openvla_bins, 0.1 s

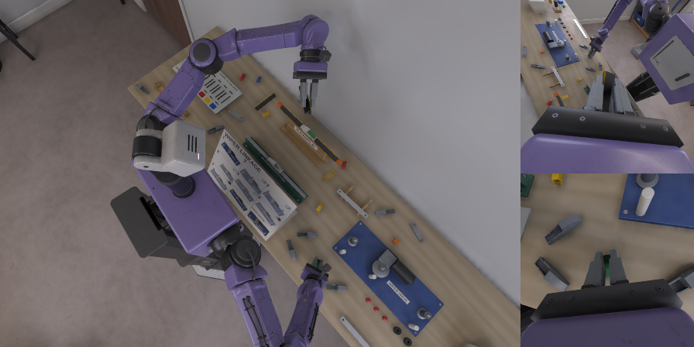R 242 372 1236, 31 -30 90, 88 44 -16, 14. L 150 -222 932, -3 96 26, -99 0 -13, 19. Base. Camera 2102, -1 -31 -95

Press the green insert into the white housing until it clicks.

128 118 120 130 131 132 0 119 127 139 128 128 128 0 128 128 128
